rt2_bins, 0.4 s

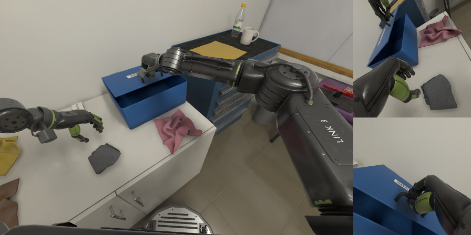R 637 161 250, 36 29 -89, 68 57 46, 0, tips 16 41 122, 23 54 125, 4 55 124, -13 57 122, -27 55 109. L 369 338 153, 0 0 -100, -87 50 0, 40, tips 15 -19 124, 21 -74 125, 4 -74 125, -13 -75 122, -27 -77 109. Base. Head 3 49. Camera 101 7 575, 66 3 -75, 5 -100 0

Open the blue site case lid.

0 138 135 155 121 136 127 255 128 128 128 128 128 128 128 128 128 128 128 128 128 127 128 128 128 128 128 128 128 150 128 128 128 128 128 128 128 128 128 128 128 128 128 128 128 128 128 128 128 128
